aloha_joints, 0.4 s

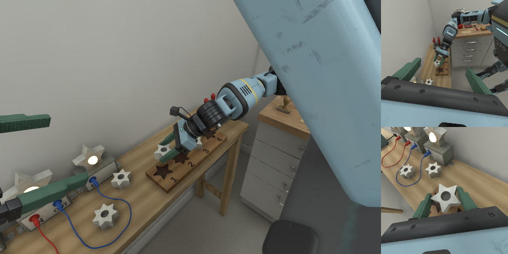R joints 112 42 -97 113 -131 41 44, 569 -62 91, 54 53 -65, 70 -71 0, 61. L joints 93 45 -21 95 -57 91 -56, 490 210 371, -1 -92 -40, -93 16 -34, 110. Torso joints 391. Base. Camera 218 255 566, 47 -63 -62, -81 -59 -1
[1.631, 0.788, -0.374, 1.665, -0.997, 1.583, -0.974, 1.00, 1.962, 0.731, -1.684, 1.971, -2.280, 0.708, 0.776, 0.56, 0.391, 0.000, 0.000, 0.000]

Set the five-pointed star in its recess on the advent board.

[1.635, 0.788, -0.373, 1.664, -0.996, 1.584, -0.972, 1.00, 1.912, 0.672, -1.707, 1.951, -2.345, 0.669, 0.776, 0.47, 0.389, 0.000, 0.000, 0.000]
